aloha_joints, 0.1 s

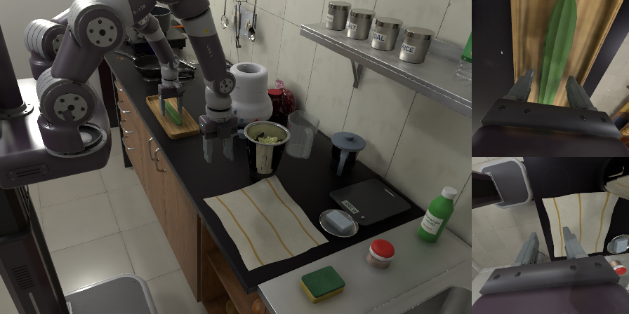R joints -1 30 17 111 -1 22 93, 416 -180 202, 0 -1 -100, 100 0 0, 49. L joints 30 72 14 61 0 33 60, 480 429 31, -1 -1 -100, -100 0 1, 66. Torso joints 881. Base. Camera 41 -954 789, 40 72 -57, 89 -45 6
[0.523, 1.262, 0.253, 1.070, 0.006, 0.568, 1.043, 0.70, -0.026, 0.528, 0.290, 1.941, -0.020, 0.377, 1.615, 0.52, 0.881, 0.000, 0.000, 0.000]

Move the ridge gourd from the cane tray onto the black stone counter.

[0.523, 1.291, 0.253, 1.048, 0.005, 0.554, 1.042, 0.70, -0.026, 0.529, 0.289, 1.941, -0.020, 0.378, 1.615, 0.52, 0.881, 0.000, 0.000, 0.000]
